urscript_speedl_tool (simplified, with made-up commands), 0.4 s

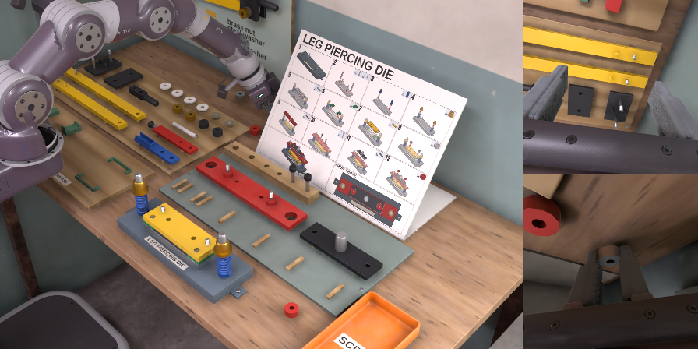R 43 922 1427, 51 86 4, -8 0 100, 23. L -511 777 1559, 0 100 1, -71 0 70, 94. Base. Camera 934, 0 61 79, 100 0 0

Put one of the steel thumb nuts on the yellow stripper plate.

right: speedl(in_tool([-0.002, -0.015, -0.088, 0.00, 0.00, 0.00]), a=5)
right: rq_move(255)
left: speedl(in_tool([0.000, 0.000, 0.000, 0.00, 0.00, 0.00]), a=5)
left: rq_move(0)
set_base([0.000, 0.000, 0.000])
